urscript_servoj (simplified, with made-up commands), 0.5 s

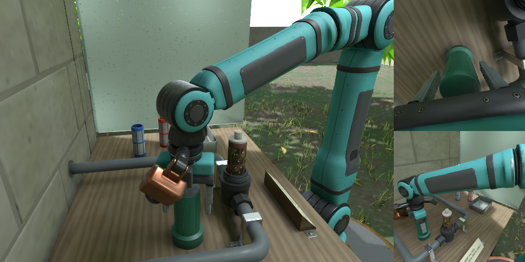R joints -9 -6 115 0 71 -55, 572 84 85, 0 0 -100, -90 43 0, 80. Camera 718 520 452, -33 -86 -38, -93 36 0
servoj([-0.1612, -0.1038, 2.0056, 0.0024, 1.2405, -0.9632])
rq_move(71)

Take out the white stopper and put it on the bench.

servoj([-0.1494, -0.1569, 1.9024, 0.0288, 1.3662, -0.8526])
rq_move(78)
